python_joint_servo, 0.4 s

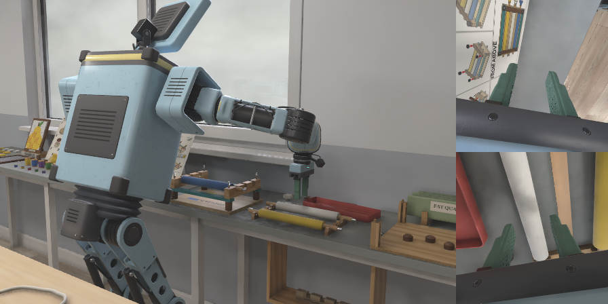R joints 77 72 -74 99 78 -77 -61, 438 -449 845, 0 0 -100, -100 3 0, 48. L joints 121 63 -113 122 -93 76 -33, 400 299 932, 0 0 -100, -100 3 0, 40. Torso joints 458. Base. Camera -1097 -1169 1274, 81 56 -16, 57 -82 1
right.servo_j([1.349, 1.253, -1.291, 1.726, 1.358, -1.338, -1.063])
right.gripper.move(0.048)
left.servo_j([2.108, 1.106, -1.973, 2.135, -1.626, 1.325, -0.578])
left.gripper.move(0.040)
torso.move(0.458)
base.move(0.000, 0.000, 0.000)

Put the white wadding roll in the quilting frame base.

right.servo_j([1.338, 1.248, -1.294, 1.713, 1.350, -1.324, -1.069])
